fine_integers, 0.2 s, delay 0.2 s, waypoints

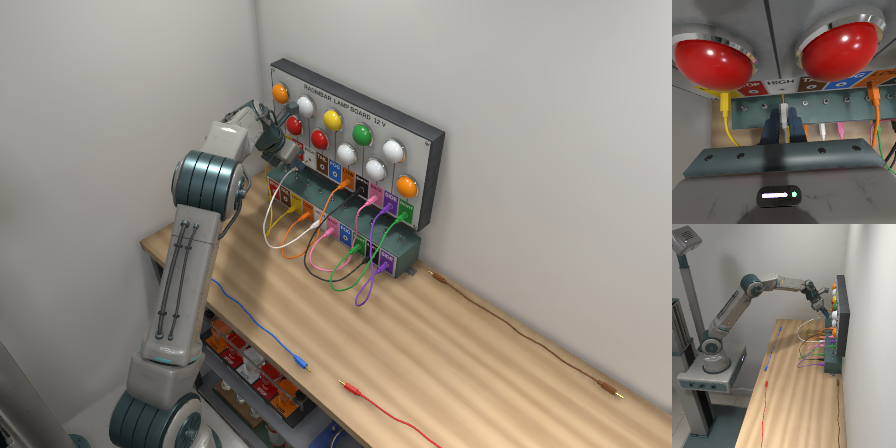R 676 329 166, 58 1 -82, 1 -100 0, 12. Base. Camera -46 -487 960, 54 50 -68, 69 -72 1
67554,32862,16566,-29935,-211,-9494,1231,0,0,0

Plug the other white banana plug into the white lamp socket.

67987,32832,16538,-29939,-196,-9487,30,27,0,-1
